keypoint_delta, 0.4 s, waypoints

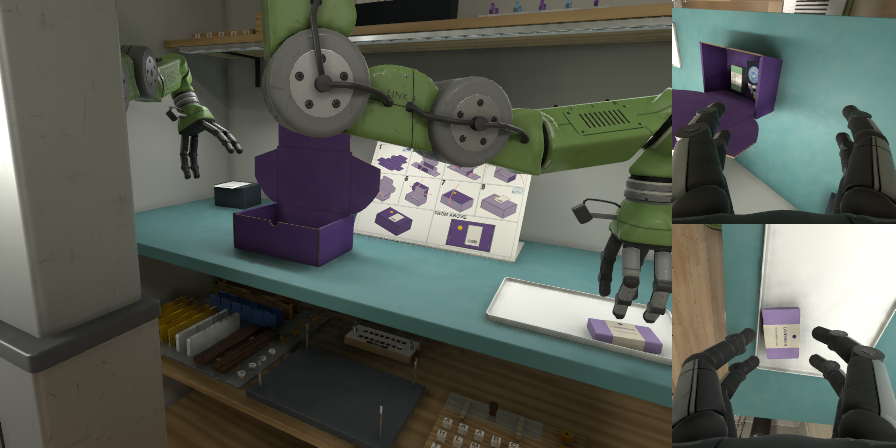R 437 251 582, 0 100 0, 32 0 95, 63, tips 19 -39 147, 18 39 147, -18 39 146, -18 -39 146. L -311 130 1098, 43 87 -24, -83 49 27, 126, tips 18 74 147, 18 -73 146, -18 -74 146, -18 74 146. Base. Camera 320, 1 25 97, 100 -3 0

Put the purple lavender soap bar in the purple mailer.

R503542502501500505498500496t500501500i500500500m500499500r500501500 L501500500t500500500i500500500m500501500r500499500 B500500500
